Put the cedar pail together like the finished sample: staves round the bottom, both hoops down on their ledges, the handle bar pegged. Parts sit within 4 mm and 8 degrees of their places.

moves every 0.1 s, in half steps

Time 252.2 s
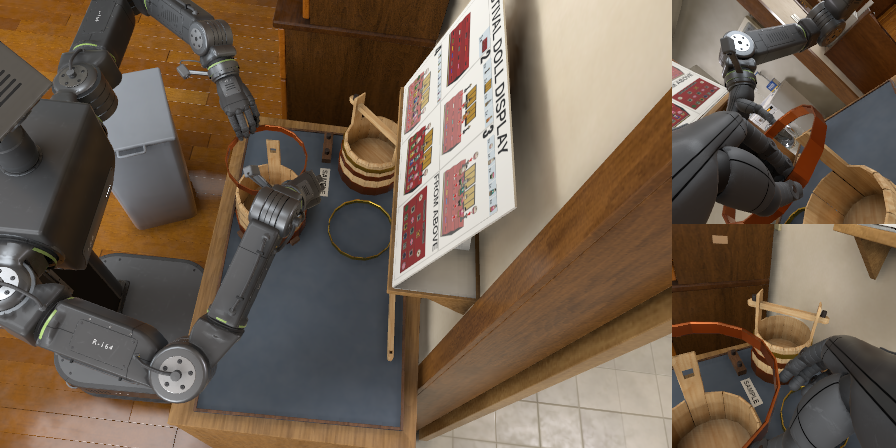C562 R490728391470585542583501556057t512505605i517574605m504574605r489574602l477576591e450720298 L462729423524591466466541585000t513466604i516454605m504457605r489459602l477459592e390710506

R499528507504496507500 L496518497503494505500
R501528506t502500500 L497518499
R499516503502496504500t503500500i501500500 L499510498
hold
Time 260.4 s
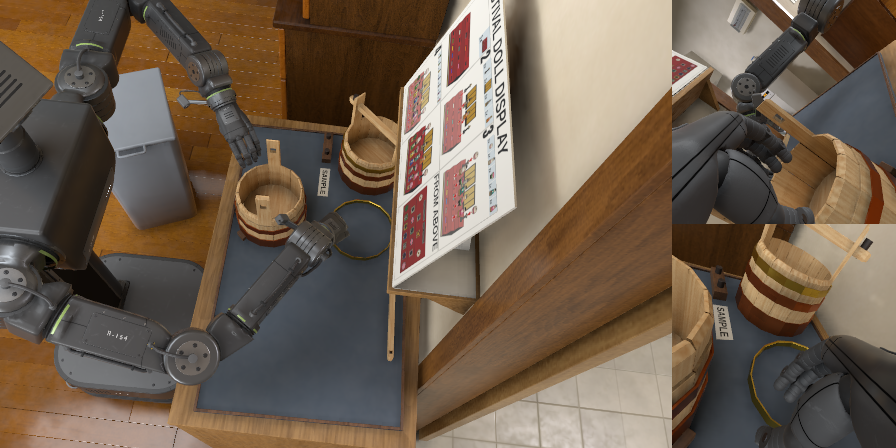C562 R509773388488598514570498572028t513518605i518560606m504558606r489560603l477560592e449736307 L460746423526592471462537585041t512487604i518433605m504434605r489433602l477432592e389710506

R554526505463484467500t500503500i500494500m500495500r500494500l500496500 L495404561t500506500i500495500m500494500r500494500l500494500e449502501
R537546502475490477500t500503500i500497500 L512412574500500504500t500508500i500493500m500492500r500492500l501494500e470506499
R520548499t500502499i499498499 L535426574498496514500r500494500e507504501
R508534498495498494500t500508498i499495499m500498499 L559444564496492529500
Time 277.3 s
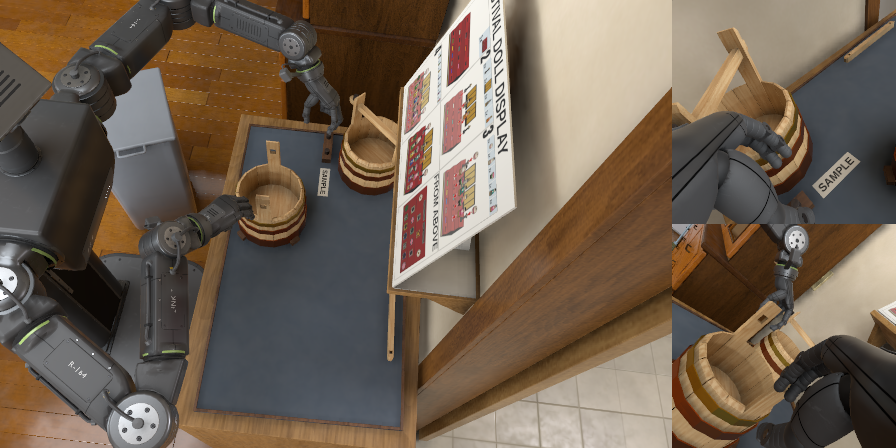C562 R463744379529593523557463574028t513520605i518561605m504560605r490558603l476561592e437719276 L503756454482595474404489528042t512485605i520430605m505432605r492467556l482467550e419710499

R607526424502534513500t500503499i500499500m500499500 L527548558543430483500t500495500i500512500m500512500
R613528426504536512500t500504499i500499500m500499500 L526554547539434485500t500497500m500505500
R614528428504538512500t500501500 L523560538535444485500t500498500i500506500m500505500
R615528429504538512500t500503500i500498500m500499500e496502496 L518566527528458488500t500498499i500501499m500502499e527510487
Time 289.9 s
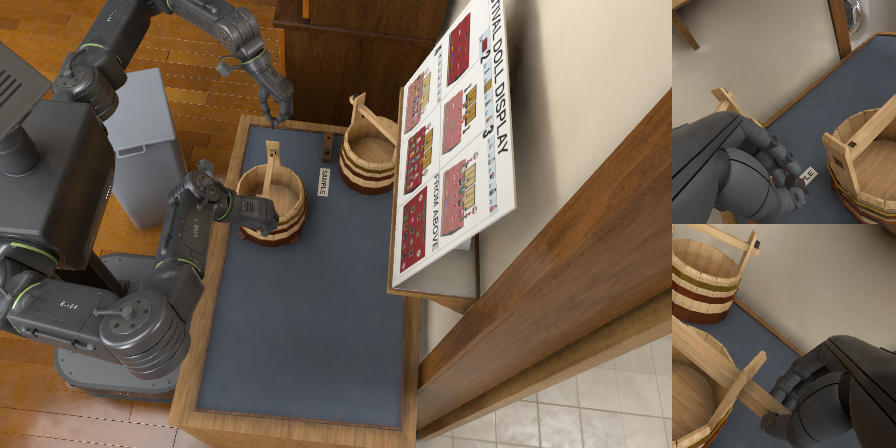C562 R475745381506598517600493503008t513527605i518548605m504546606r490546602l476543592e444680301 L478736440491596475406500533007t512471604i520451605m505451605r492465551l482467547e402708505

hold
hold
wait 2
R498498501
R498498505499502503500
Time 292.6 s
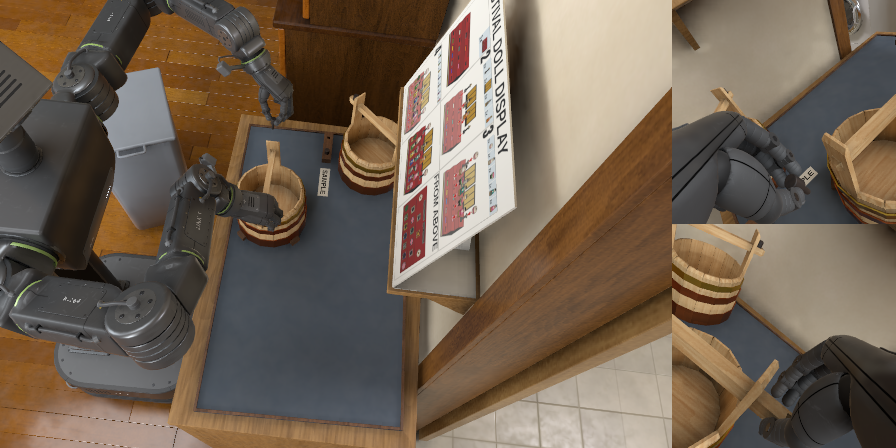C562 R475745384506599516600494502019t513523605i518554605m504555606r490555602l477556592e445680304 L478736440491596475406500533007t512471604i520451605m505451605r492465551l482467547e402708505

R490500453496512496500e479466490
R488498444495516494500e475464486
R483500448495516494500e477464489
R478500460496512496500e479466499
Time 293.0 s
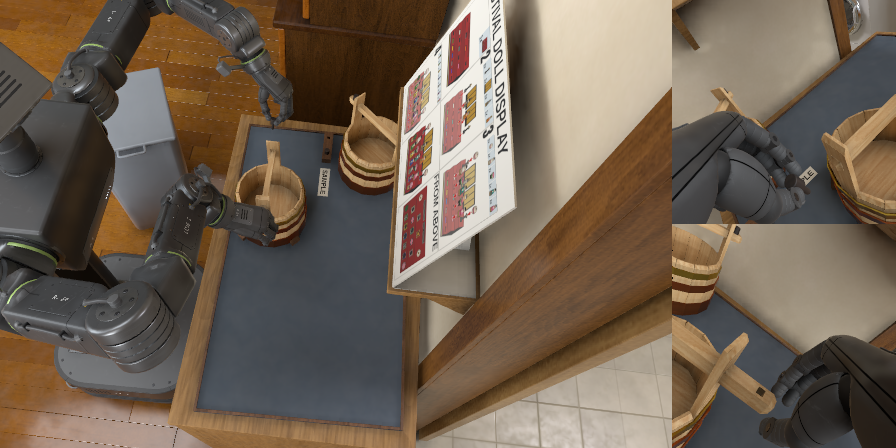C562 R473745375510599513599491494019t513523605i518554605m504555606r490555602l477557592e442674302 L478736440491596475406500533007t512471604i520451605m505451605r492465551l482467547e402708505

R473500478496508497500e485470510 L497498495502494499500
R476502496e490474521 L497498490506482499500
R483502511e495476530 L498496483511472499500
R490500521e498478537 L498494479513466500500
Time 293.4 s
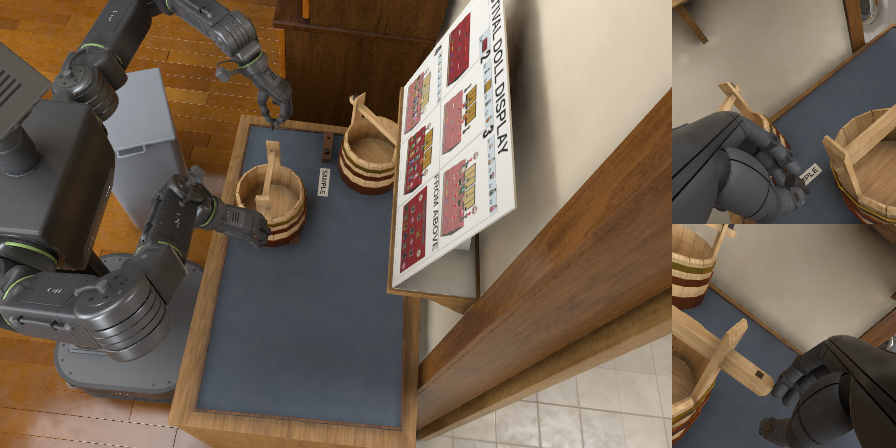C562 R470746375511599511599490492019t513523605i518554605m504555606r490555602l477557592e440669304 L478736438493597478403499523007t512471604i520451605m505451605r492465551l482467547e403708504

R496498527e499482538 L499494476513464500500
R498498528e503490537 L499494476513464500500
R499500525 L497494477513464500500
L497494477513462500500
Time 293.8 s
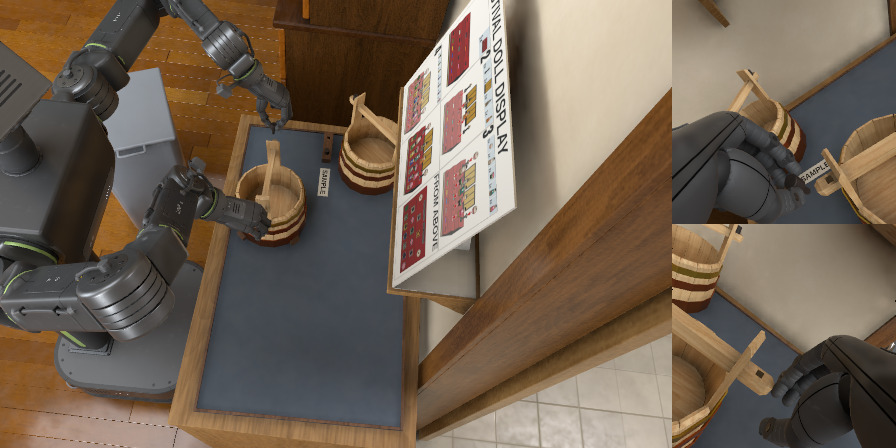C562 R470746379511599511599490492019t513523605i518554605m504555606r490555602l477557592e440667310 L478735435497599485400497503007t512471604i520451605m505451605r492465551l482467547e410706502

R497498495 L498494474513462498500e550468479
R498496470 L497496472511464499500e547440472
R496490444t500495500i500506500m500505500r500506500l500506500 L498496479511470499500e534430474
R497482423t500490500i500511500m500510500r500510500l500511500 Le518446482
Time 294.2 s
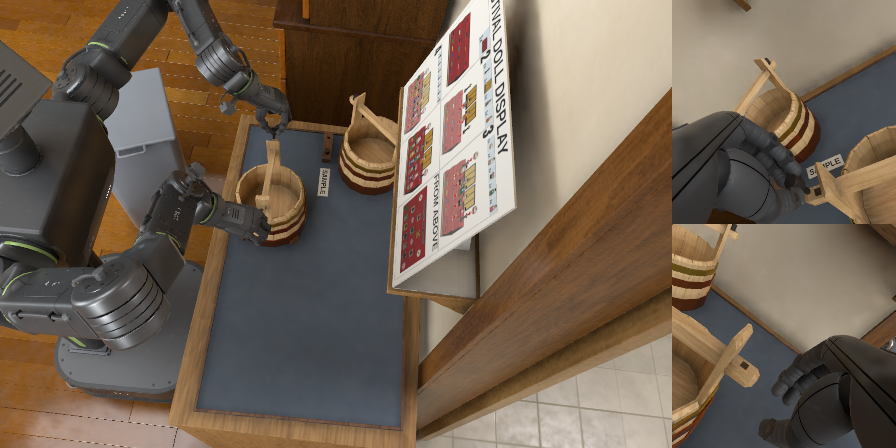C562 R470745374511599511599490492024t513521605i518558605m504558606r490558602l476560592e439666307 L478735431500600490401498483007t512471604i520451605m505451605r492465551l482467547e417698499

R500472406r500510500 L498496496504490500500
R502464396t500494500
R503460389e428500382
R503458385e416506381
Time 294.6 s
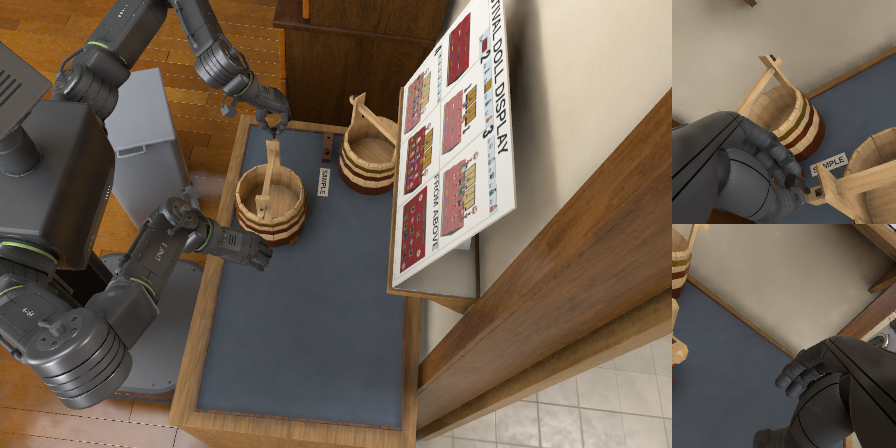C562 R471739357511599511599490492039t513513605i518565605m504565606r489566602l477567592e430666289 L478735432500600491402498481007t512471604i520451605m505451605r492465551l482467547e418694497

R500464402e425508403
R498478438
hold
L498500501
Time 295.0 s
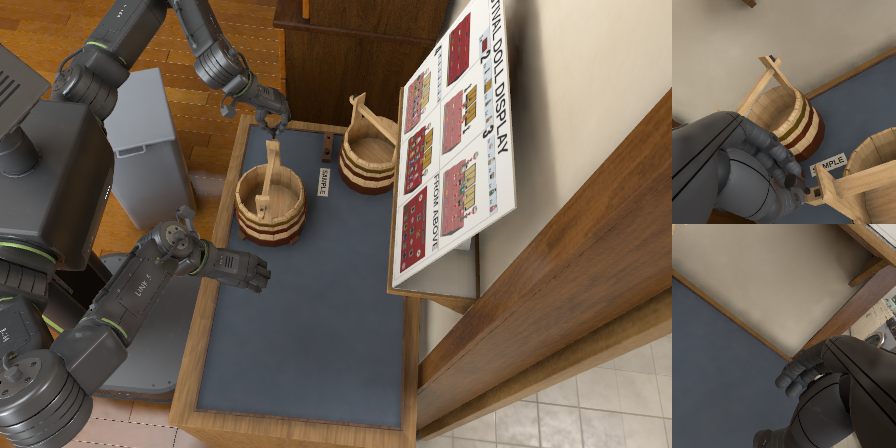C562 R471736347511599512599490492040t513513605i518565605m504565606r489566602l476567592e420667277 L478734431500600491402498481007t512471604i520451605m505451605r492465551l482467547e418694497

R500498500
hold
hold
L496502497498500496500
L496506496496502496500
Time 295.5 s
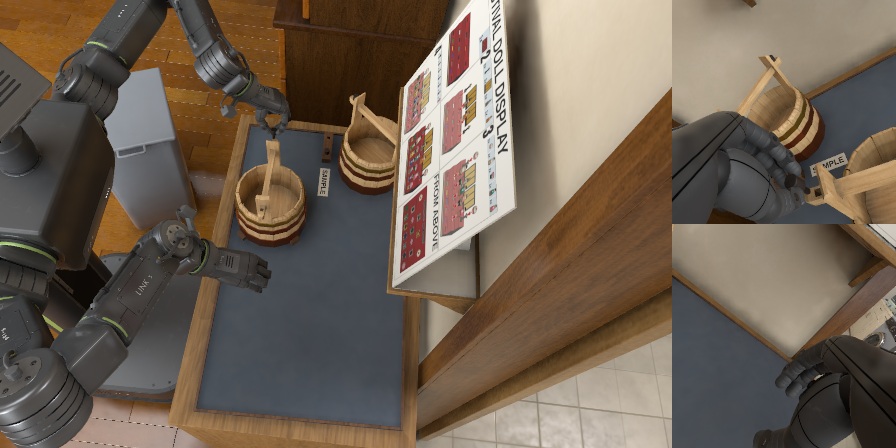C562 R471736347511599511599490492040t513513605i518565605m504565606r489566602l477567592e420667277 L478735431500600491402498481007t512471604i520451605m505451605r492465551l482467547e418695498

L496510496495502494500e489502505
L496512496495502494500
L496512497495500494500
L496512497
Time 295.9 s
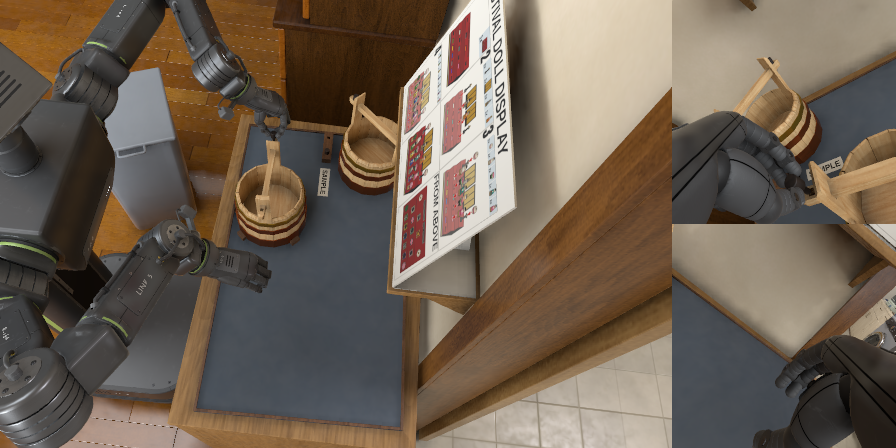C562 R471736347511599511599490492040t513513605i518565605m504565606r489566602l477567592e420667277 L478737431503599488402501482007t512471604i520451605m505451605r492465551l482467547e416695498

L497512499
L497512499
hold
hold
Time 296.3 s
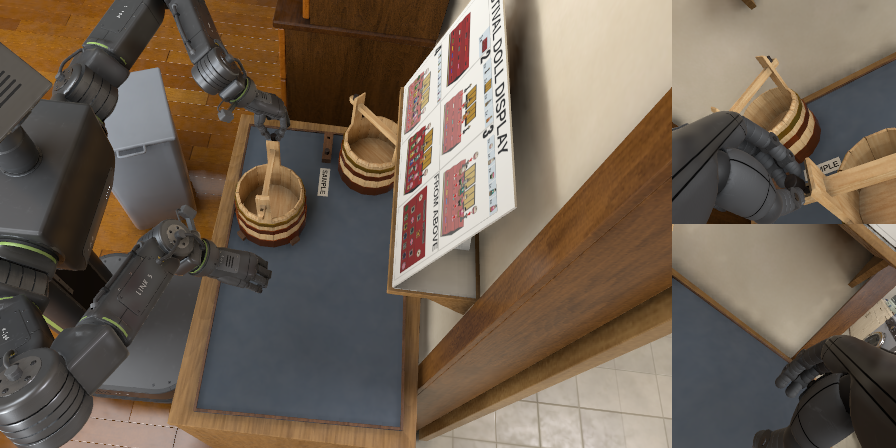C562 R471736347511599511599490492040t513513605i518565605m504565606r489566602l477567592e420667277 L478739431504599487402502481007t512471604i520451605m505451605r492465551l482467547e416696499

hold
hold
L499508498506500499500
L500516496511500499500t501498499
L500516496511500499500t500499500i500501500
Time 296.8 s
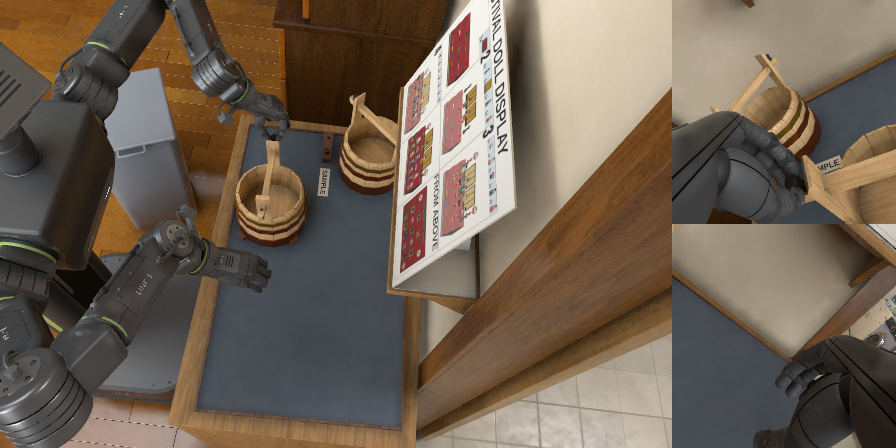C562 R471736347511599511599490492040t513513605i518565605m504565606r489566602l477567592e420667277 L478740431504599490402502481008t512471604i520451605m505451605r492465551l482467547e417696498

Lt500501500i500499500m500499500
Lt500501500i500498500m500498500
L498500501t500502500i500498500m500497500
Lt500503500i500497500m500497500
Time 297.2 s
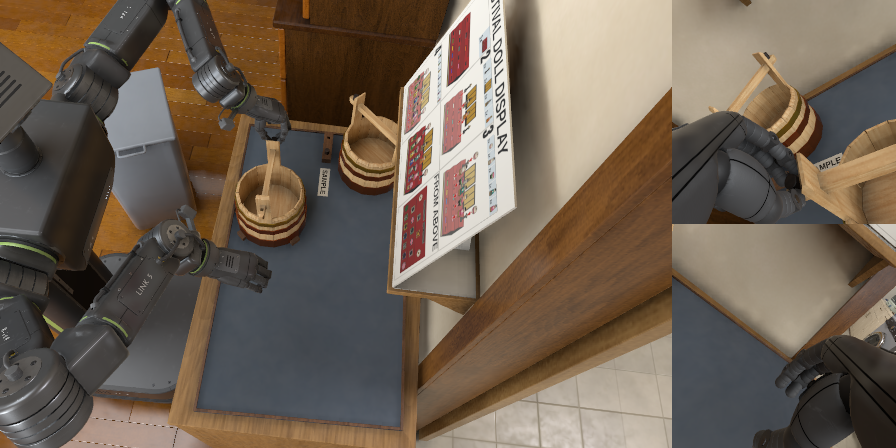C562 R471736347511599511599490492040t513513605i518565605m504565606r489566602l477567592e420667277 L478741430505600493402503481011t512473604i520449605m505450604r492465551l482467547e418696497

Lt500502500i500497500m500497500r500500501l500500501
Lm500497501r500500502
L497496499t500501501l500500501
L498484501r500500502l500500501
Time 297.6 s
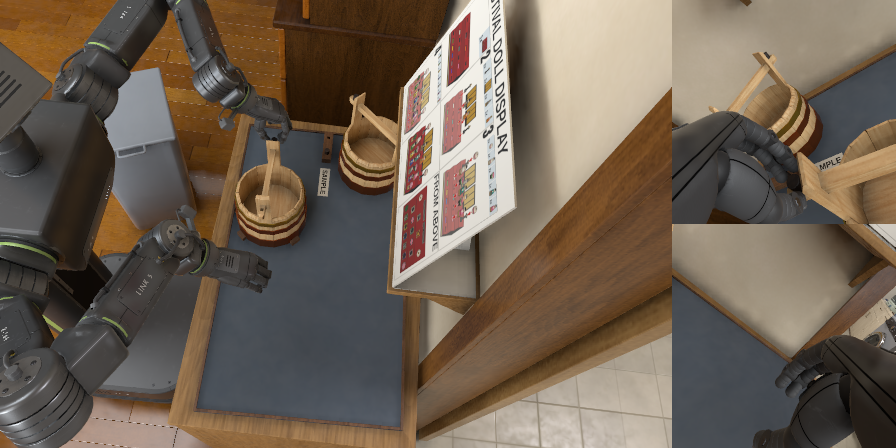C562 R471736347511599511599490492040t513513605i518565605m504565606r489566602l477567592e420667277 L478741431504600493402503481016t512475604i520446605m505446605r492465552l482467548e418696498

L499466503t500501500l500500501
L499444507r500500502l500500501e487478502
L503436514t501502500i499498500m500498500l500500501e484470499
L525470532503492501500
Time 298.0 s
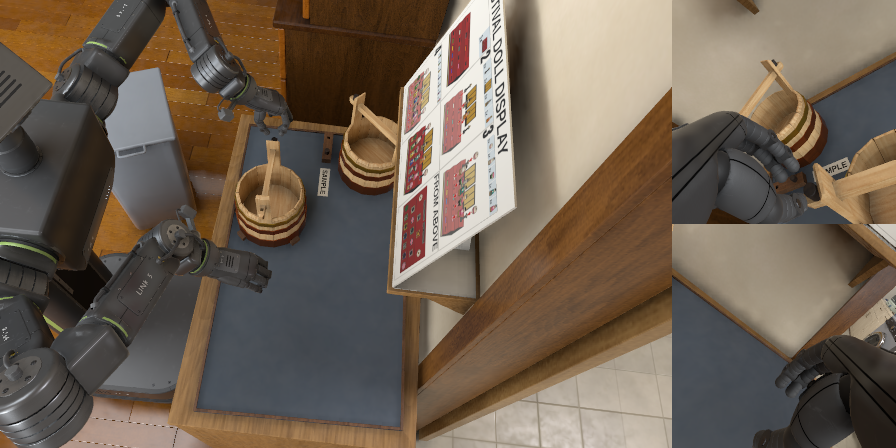C562 R471736347511599511599490492040t513513605i518565605m504565606r489566602l477567592e420667277 L478734432505600492402503481018t512476604i520446605m505445605r492465555l482467549e417693498

L550520551504484503500t500501500r500501501l501500501
L571562565504476504500
L580580570504474504500
L580590565506472504500
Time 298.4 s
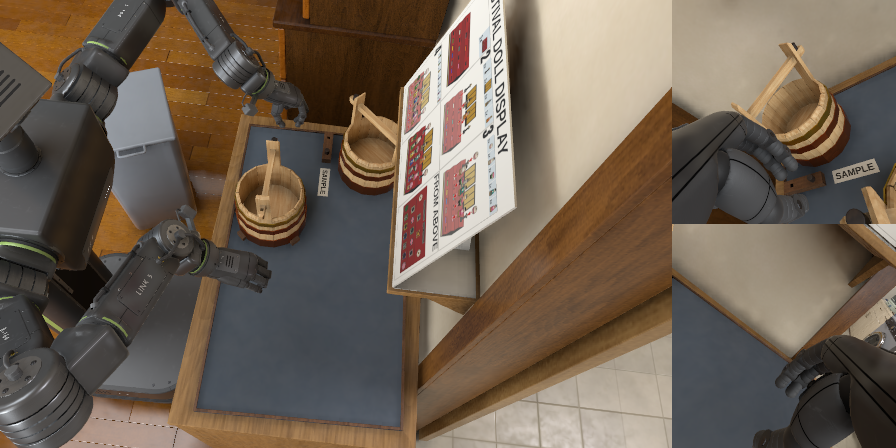C562 R471736347511599511599490492040t513513605i518565605m504565606r489566602l477567592e420667277 L488740441503600494404501471020t512477604i519444605m506444605r492466556l482467550e418694497

L579594559506472504500e547506477
L578600548508472503500
L576604540505474502500
L565604532505476502500
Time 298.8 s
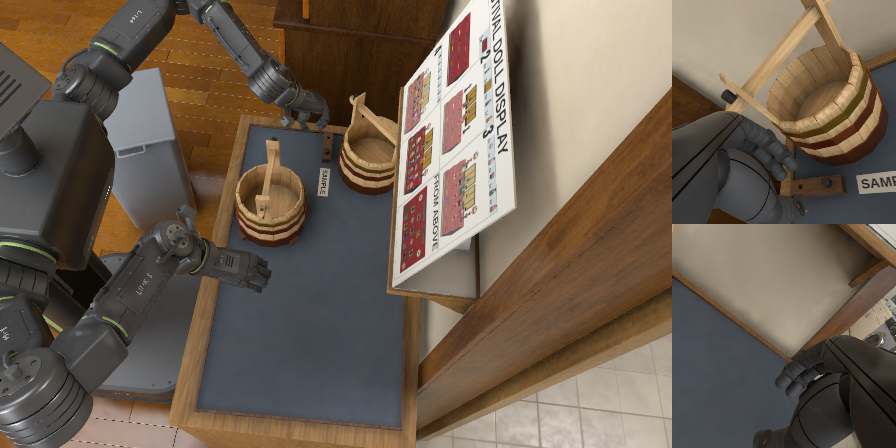C562 R471736347511599511599490492040t513513605i518565605m504565606r489566602l477567592e420667277 L502756450500600498410499456020t512477604i519444605m506444605r492466556l482467550e427696493

L553604525504480500500
L535598516e547542472
L520590508502492499500
L507562501
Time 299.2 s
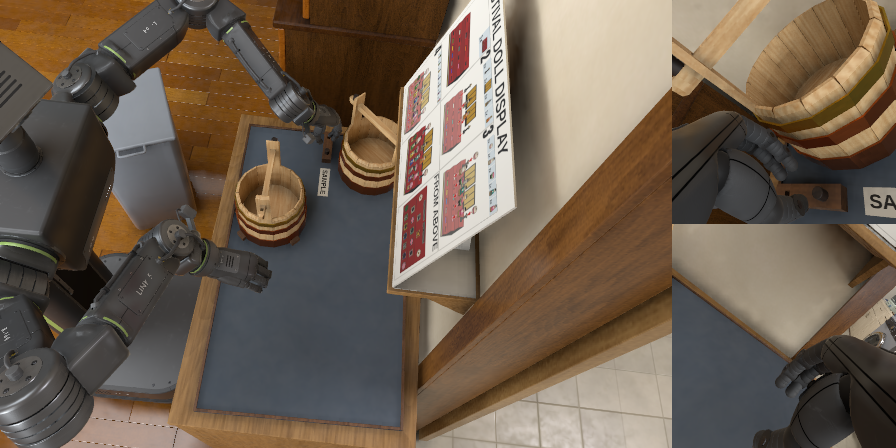C562 R471736347511599511599490492040t513513605i518565605m504565606r489566602l477567592e420667277 L509773454499600500414499448020t512477604i519444605m506444605r492466556l482467550e435701488

L500534500
hold
hold
hold
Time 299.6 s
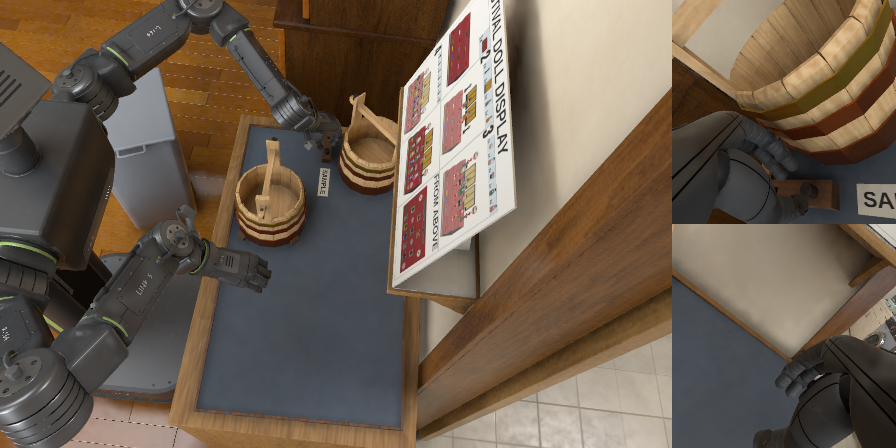C562 R471736347511599511599490492040t513513605i518565605m504565606r489566602l477567592e420667277 L509777454500600500415500448020t512477604i519444605m506444605r492466556l482467550e436703488

L500514500
L501528502502500499500
L501536502e507528496
L498534501e505528497
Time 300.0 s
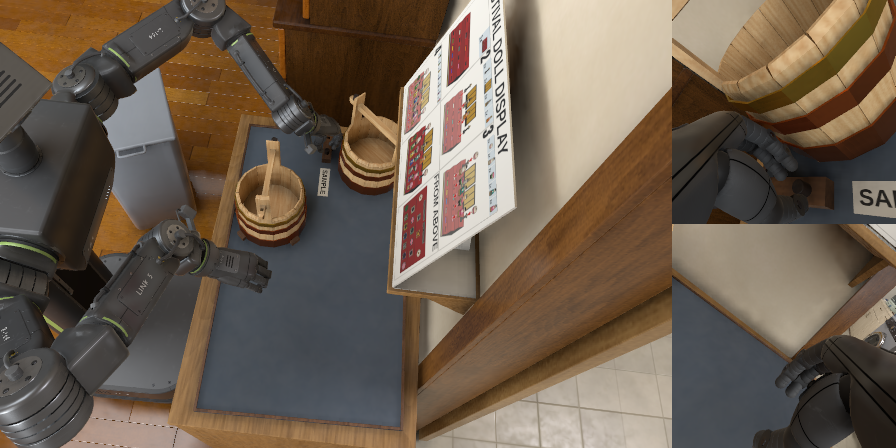C562 R471736347511599511599490492040t513513605i518565605m504565606r489566602l477567592e420667277 L510781454500600500415500448020t512477604i519444605m506444605r492466556l482467550e437705487

L498524501e504522498
L498516501e502512499
Le502508499
hold
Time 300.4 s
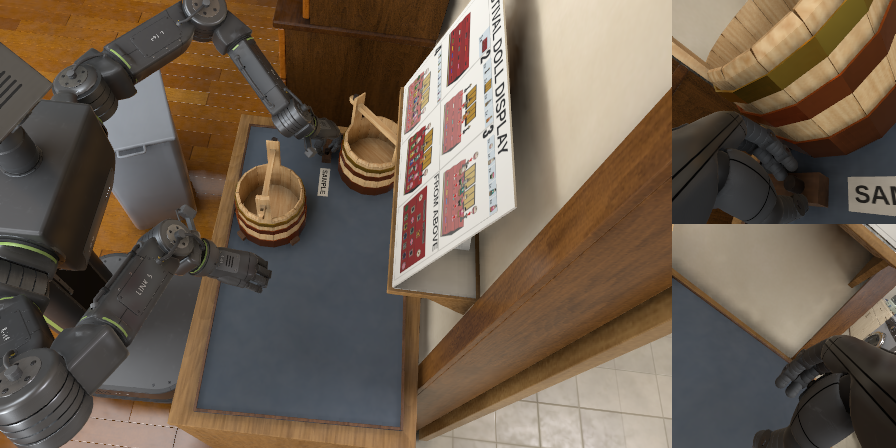C562 R471736347511599511599490492040t513513605i518565605m504565606r489566602l477567592e420667277 L510784454500600501415500448020t512477604i519444605m506444605r492466556l482467550e437708487

hold
Lt500497500i500503500m500503500
Lt500495500i500505500m500505500
Lt500495500i500506500m500505500
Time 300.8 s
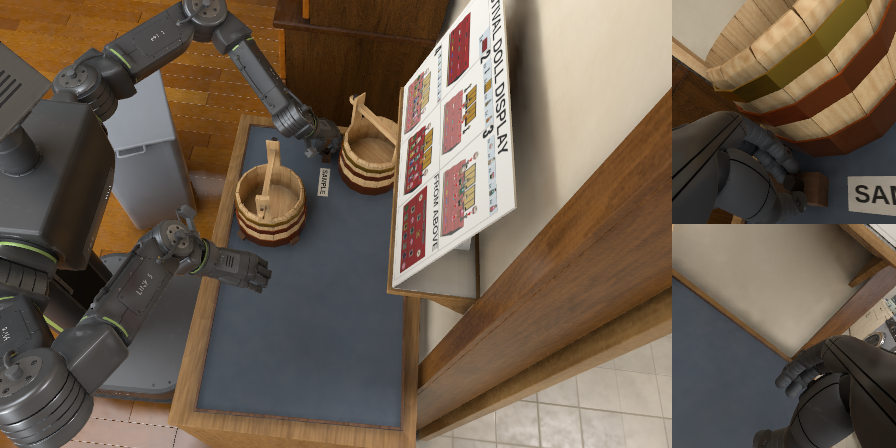C562 R471736347511599511599490492040t513513605i518565605m504565606r489566602l477567592e420667277 L510785454500600501415500448014t513474604i520447606m506447606r492466556l482467550e437708487

Lt500499500i500501500m500501500
Lt500496499i500503499m500503499r500500499l500500499
Lt500498500i500502500m500502500r499500500l500501500
Lt500497499i500502499m500502499
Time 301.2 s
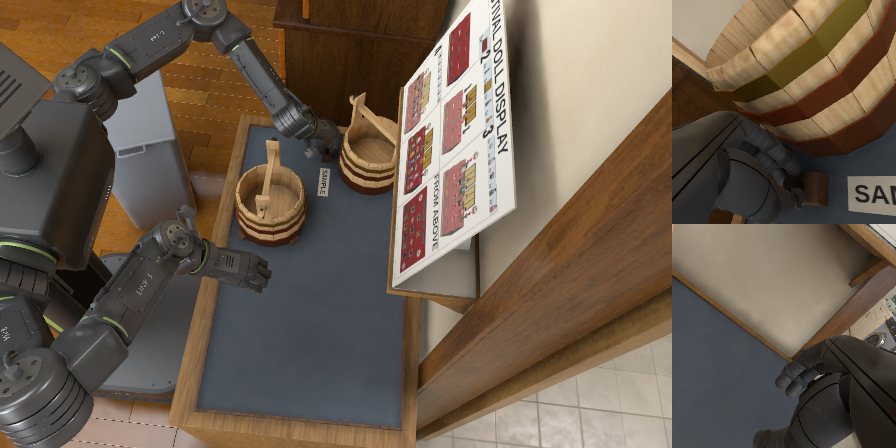C562 R471736347511599511599490492040t513513605i518565605m504565606r489566602l477567592e420667277 L510785454500600501415500448009t513472604i520450605m506450605r492466555l482467549e437708487

Lt500497499i500502499r500499498l500500499
Lt501496499i500503499m500502499r500500498
L497490499i500502500r500500497l500500498
L497482499r500500498l500500498
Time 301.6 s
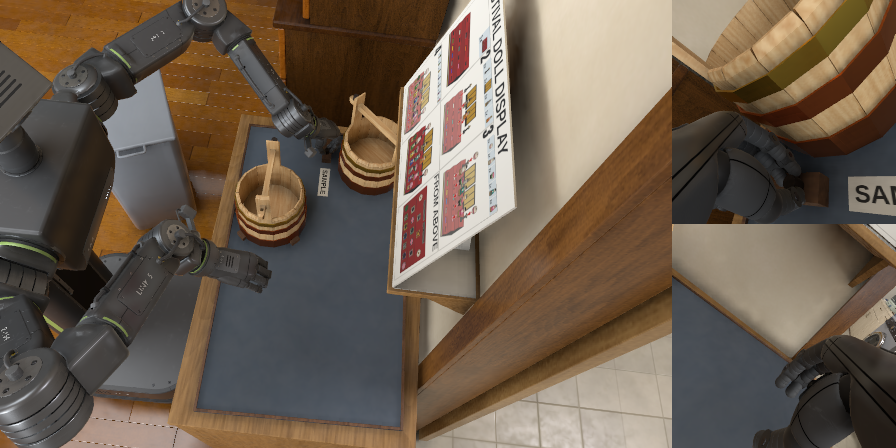C562 R471736347511599511599490492040t513513605i518565605m504565606r489566602l477567592e420667277 L510784454500600501415500448008t513471604i520451605m506450605r492466553l482467548e437708487

L497476499t500496499
L497470499r500499499l500499499
L495438498500502500500
L491400496500504500500
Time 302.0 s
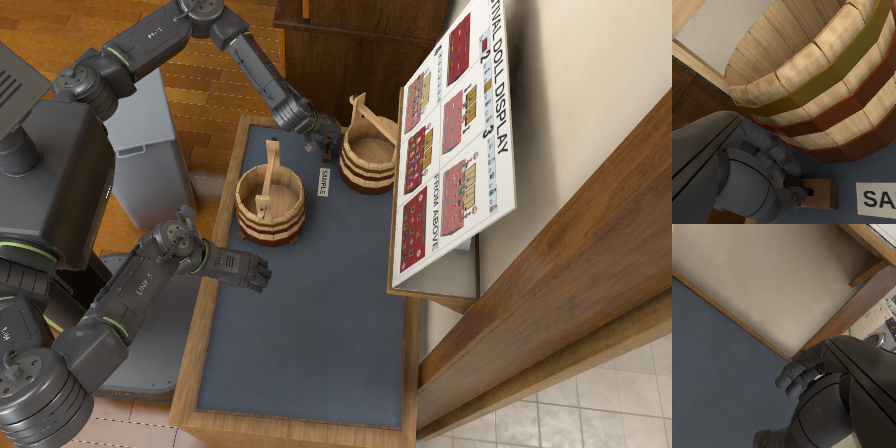C562 R471736347511599511599490492040t513513605i518565605m504565606r489566602l477567592e420667277 L509777454500600500414500448008t513471604i520451605m506450605r492466552l482466546e435707488

L486374494500508500500e468454521
L482362491500510500500
L478362487503512501500
L475368477503514501500
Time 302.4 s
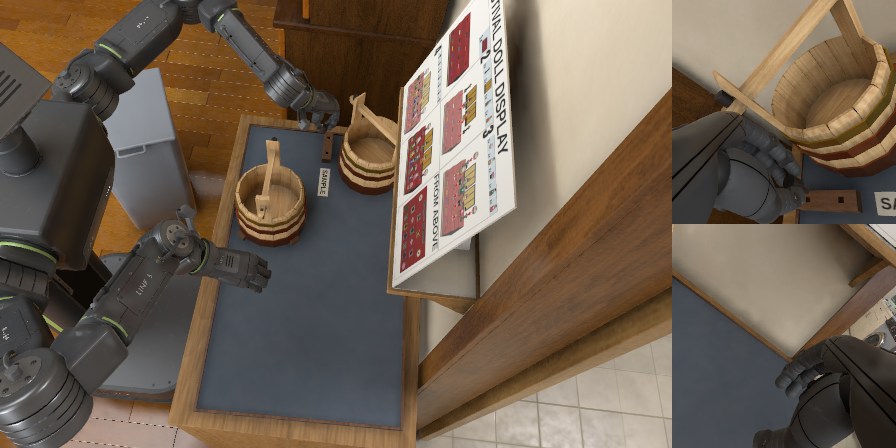C562 R471736347511599511599490492040t513513605i518565605m504565606r489566602l477567592e420667277 L507755453500600501412501453008t513471604i520451605m506450605r492465551l482466546e430700492

L473378455503520501500e486448498
L470392435503526501500e495432485
L467406411504532503500e506426472
L466418396504534503500e513422462
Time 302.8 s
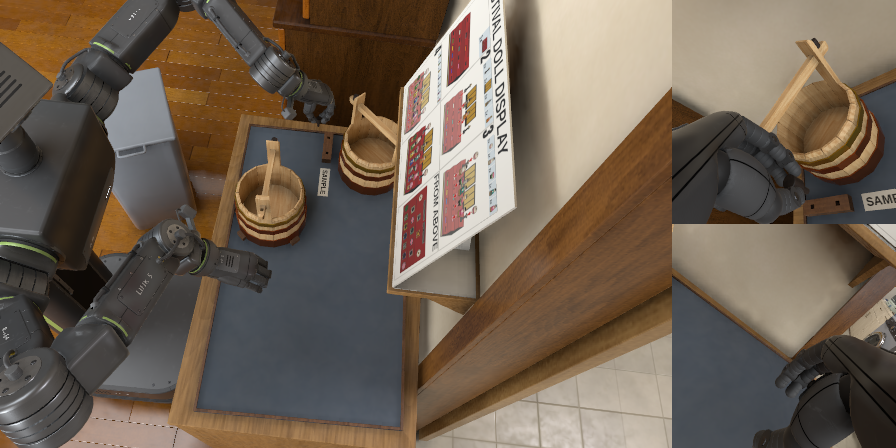C562 R471736347511599511599490492040t513513605i518565605m504565606r489566602l477567592e420667277 L502738442500600503406501467008t513471604i520451605m506450605r492465551l482466546e428690490

L465428385504536503500e518424455
L465438381504538503500e521432452
L463456376504538503500e529446445
L463474371504538503500e536458442
